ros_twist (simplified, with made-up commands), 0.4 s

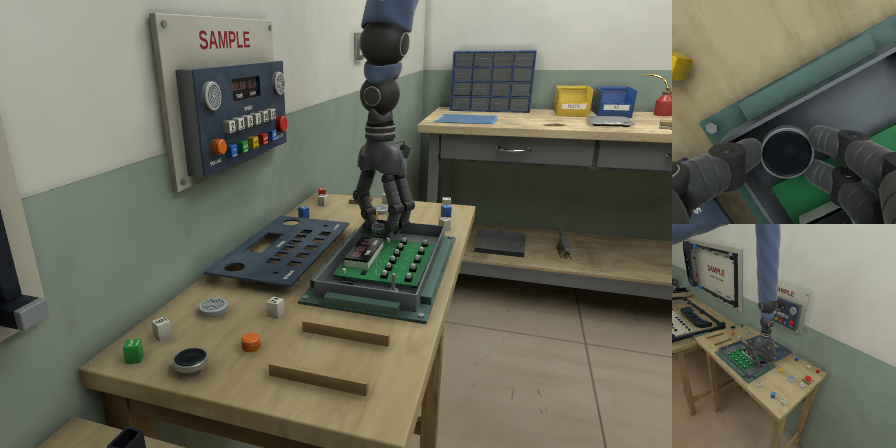R 140 -811 41, 0 2 -100, 30 95 2, 34, tips 0 -28 176, 15 29 178, -15 28 178. Base. Camera 1023 -329 404, -78 -53 -34, -55 83 -2

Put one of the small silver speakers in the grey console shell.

twist: {linear: {x: -0.001, y: -0.001, z: 0.018}, angular: {x: 0.00, y: 0.00, z: 0.00}}
gripper: {position: 0.042}
thumb: {thumb_x: 0.000, thumb_y: -0.027, thumb_z: 0.003}
index: {index_x: 0.000, index_y: 0.024, index_z: 0.004}
middle: {middle_x: 0.000, middle_y: 0.025, middle_z: 0.003}
cmd_vel: {linear: {x: 0.000, y: 0.000}, angular: {z: 0.000}}
